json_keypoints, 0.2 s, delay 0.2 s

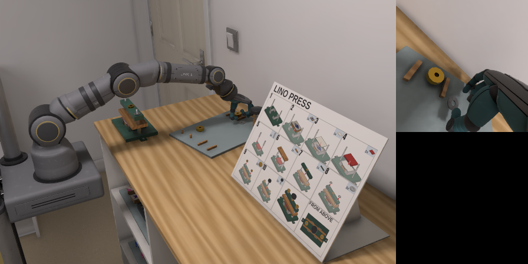R 719 -5 972, 0 0 -100, 100 -10 0, 21, tips 13 16 90, 14 63 91, 5 36 63. Base. Camera -3 -1328 1652, 34 83 -43, 91 -41 -7
{"arm": {"points": [719.4, -4.8, 1091.7, 698.9, -3.2, 971.7, 739.7, -7.2, 971.7], "thumb": [13.3, 15.9, 89.9], "index": [13.6, 62.8, 91.3], "middle": [5.0, 36.2, 62.8]}, "base": [0.0, 0.0, 0.000]}

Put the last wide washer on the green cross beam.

{"arm": {"points": [719.8, -4.4, 1076.5, 699.4, -2.8, 956.5, 740.3, -6.8, 956.5], "thumb": [13.2, 15.7, 90.0], "index": [13.4, 62.3, 91.2], "middle": [5.0, 36.2, 62.9]}, "base": [0.0, -0.1, 0.000]}
